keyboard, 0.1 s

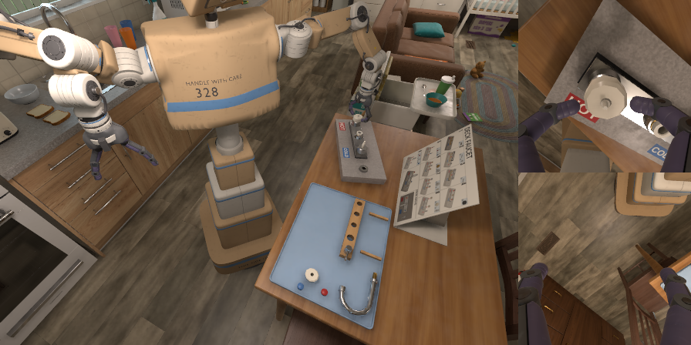R -373 499 451, 0 100 0, 94 0 33, 126, tips 0 -74 146, 0 74 147. L 492 809 1062, 0 100 0, 51 0 -86, 52, tips 0 35 133, 0 -34 133. Base. Camera 1663, -2 76 65, 100 2 0

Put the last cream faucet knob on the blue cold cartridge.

R> a1 L> r9 s1 thumb 0 0 -1
